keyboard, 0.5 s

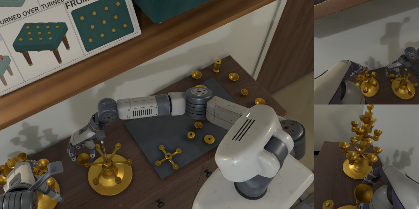R -263 1193 574, 1 92 -39, -100 -1 -5, 36, tips 15 20 124, 24 72 126, 6 69 125, -10 43 56, -22 42 51. L -269 830 335, 25 94 24, 68 0 -73, 96, tips 15 12 123, 21 -106 124, 4 -106 125, -13 -107 122, -28 -104 102. Base. Camera 1351, 1 83 56, 100 -1 0

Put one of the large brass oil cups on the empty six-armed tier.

R> d1 f10 s1 x15
